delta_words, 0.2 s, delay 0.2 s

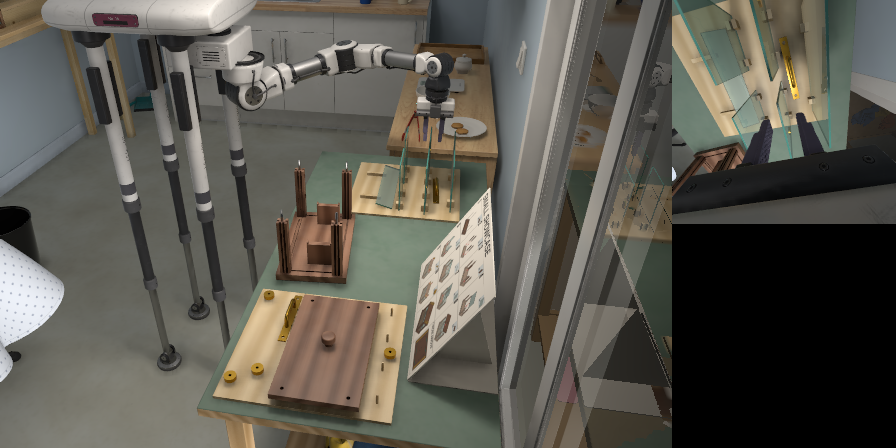R 292 746 1632, -2 100 -6, 99 1 -16, 34. Base. Camera 965, -1 55 84, 100 1 0

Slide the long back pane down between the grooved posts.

R right 68 down 16 away 16 tipaway 3 cw 1 tipright 1
